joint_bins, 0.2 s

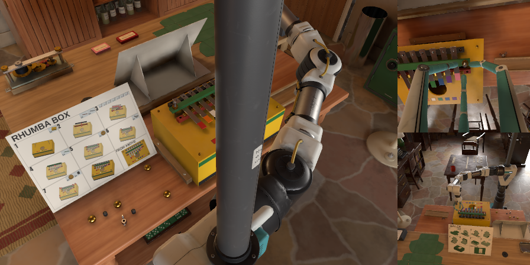R joints 103 70 -84 57 -93 104 -63, 550 -597 995, 0 4 -100, -64 -77 -3, 34, tips 0 -24 200, 20 11 199, -21 12 199. Torso joints 293. Base. Camera -111 170 1759, 49 -44 -76, -66 -75 0

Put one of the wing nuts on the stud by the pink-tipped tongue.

132 126 130 125 126 133 127 52 128 128 128 129 129 128 128 128 128 128 128 128 128
